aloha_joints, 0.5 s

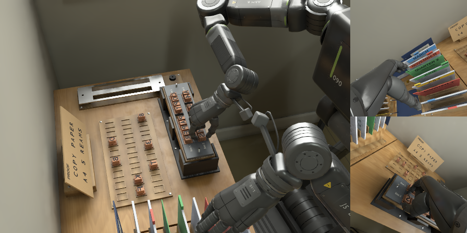R joints 76 45 -90 128 -144 89 -87, 421 -145 90, -1 0 -100, 99 -15 -1, 14, tips 15 27 124, 15 67 125, 6 45 63, -10 43 56, -22 42 51. L joints 78 37 -40 97 52 -105 37, 551 230 324, -1 0 -100, -100 0 1, 96, tips 15 12 123, 21 -106 124, 4 -106 125, -13 -107 122, -28 -104 102. Torso joints 282. Base. Camera 777 508 1015, -25 -61 -75, -93 37 1
[1.367, 0.649, -0.698, 1.696, 0.910, -1.826, 0.649, 1.00, 0.015, 0.012, 0.123, 0.021, -0.106, 0.124, 0.004, -0.106, 0.125, -0.013, -0.107, 0.122, -0.028, -0.104, 0.102, 1.327, 0.790, -1.574, 2.229, -2.505, 1.553, -1.527, 0.14, 0.015, 0.027, 0.124, 0.015, 0.067, 0.125, 0.006, 0.045, 0.063, -0.010, 0.043, 0.056, -0.022, 0.042, 0.051, 0.282, 0.000, 0.000, 0.000]

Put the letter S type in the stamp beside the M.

[1.367, 0.649, -0.698, 1.697, 0.911, -1.827, 0.649, 1.00, 0.015, 0.012, 0.123, 0.021, -0.106, 0.124, 0.004, -0.106, 0.125, -0.013, -0.107, 0.122, -0.028, -0.104, 0.102, 1.355, 0.794, -1.552, 2.243, -2.464, 1.574, -1.537, 0.16, 0.015, 0.027, 0.124, 0.015, 0.070, 0.126, 0.006, 0.045, 0.063, -0.010, 0.042, 0.056, -0.021, 0.042, 0.051, 0.282, 0.000, 0.000, 0.000]
